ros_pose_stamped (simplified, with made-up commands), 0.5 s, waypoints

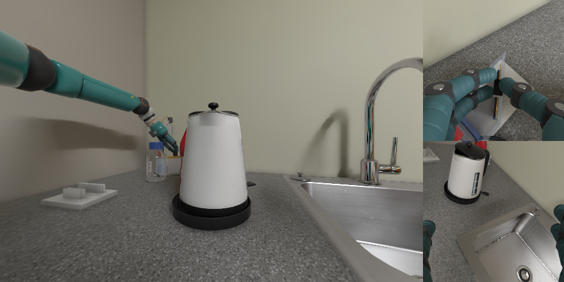R 403 -91 295, 27 87 -42, 93 -12 36, 126, tips 0 -75 146, 12 74 147, -12 74 147. L 513 668 116, 65 -5 -76, -11 -99 -3, 3, tips 0 15 144, 12 -5 145, -12 -7 146. Base. Head 46 0. Camera 171 64 153, 70 72 0, 72 -70 0
right_pose: {position: {x: 0.4031, y: -0.0912, z: 0.2952}, orientation: {x: -0.564, y: -0.624, z: -0.491, w: 0.225}}
right_gripper: {position: 0.1261}
right_thumb: {thumb_x: 0.0000, thumb_y: -0.0749, thumb_z: 0.1456}
right_index: {index_x: 0.0115, index_y: 0.0736, index_z: 0.1467}
right_middle: {middle_x: -0.0115, middle_y: 0.0736, middle_z: 0.1467}
left_pose: {position: {x: 0.5126, y: 0.6682, z: 0.1158}, orientation: {x: 0.937, y: -0.055, z: 0.345, w: 0.005}}
left_gripper: {position: 0.0033}
left_thumb: {thumb_x: 0.0000, thumb_y: 0.0148, thumb_z: 0.1437}
left_index: {index_x: 0.0115, index_y: -0.0045, index_z: 0.1449}
left_middle: {middle_x: -0.0115, middle_y: -0.0067, middle_z: 0.1460}
base: {forward: 0.0000, left: 0.0000, turn_left: 0.000}
head: {pan: 0.800, tilt: 0.002}

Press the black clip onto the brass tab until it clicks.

right_pose: {position: {x: 0.4034, y: -0.0905, z: 0.2951}, orientation: {x: -0.564, y: -0.625, z: -0.491, w: 0.225}}
left_pose: {position: {x: 0.5117, y: 0.6689, z: 0.1204}, orientation: {x: 0.938, y: -0.058, z: 0.342, w: 0.009}}
left_gripper: {position: 0.0128}
left_thumb: {thumb_x: 0.0000, thumb_y: 0.0187, thumb_z: 0.1449}
left_index: {index_x: 0.0115, index_y: -0.0163, index_z: 0.1462}
left_middle: {middle_x: -0.0115, middle_y: -0.0167, middle_z: 0.1462}
base: {forward: -0.0002, left: 0.0000, turn_left: 0.000}
